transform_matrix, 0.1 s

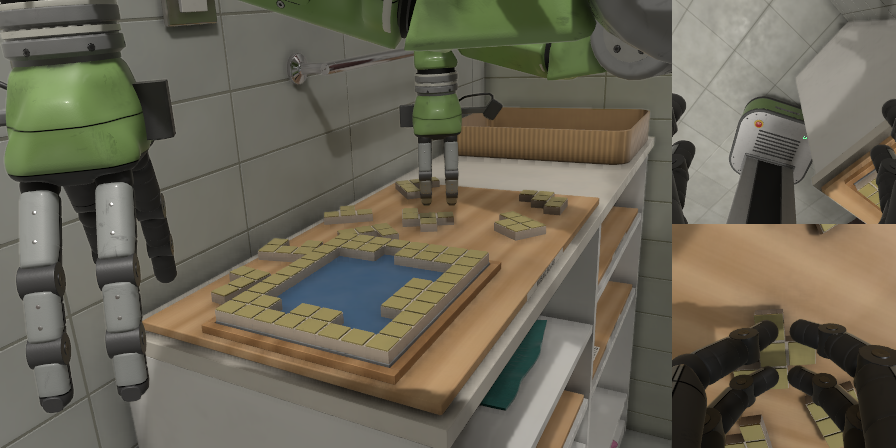R 374 -472 64, 0 0 -100, -2 100 0, 7, tips 18 -11 147, 18 12 147, -18 10 146, -18 -12 147. L 555 132 168, 0 0 -100, 30 -95 0, 126, tips 18 74 147, 18 -74 147, -18 -74 147, -18 74 147. Base. Camera 356 451 330, 18 -93 -31, -98 -16 -8
right matrix: -1.000 -0.021 0.001 0.374 -0.021 1.000 -0.001 -0.472 -0.001 -0.001 -1.000 0.064; gripper: 0.007; thumb: 0.018 -0.011 0.147; index: 0.018 0.012 0.147; middle: -0.018 0.010 0.146; ring: -0.018 -0.012 0.147
left matrix: 0.953 0.303 -0.001 0.555 0.303 -0.953 0.001 0.132 -0.001 -0.001 -1.000 0.168; gripper: 0.126; thumb: 0.018 0.074 0.147; index: 0.018 -0.074 0.147; middle: -0.018 -0.074 0.147; ring: -0.018 0.074 0.147
base: 0.000 0.000 0.000

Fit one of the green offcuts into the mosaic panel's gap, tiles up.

right matrix: -0.998 -0.057 -0.005 0.373 -0.057 0.998 -0.004 -0.472 0.006 -0.003 -1.000 0.059; gripper: 0.037; thumb: 0.018 -0.029 0.147; index: 0.018 0.029 0.147; middle: -0.018 0.029 0.146; ring: -0.018 -0.029 0.147
left matrix: 0.953 0.303 -0.002 0.555 0.303 -0.953 0.001 0.132 -0.001 -0.001 -1.000 0.168
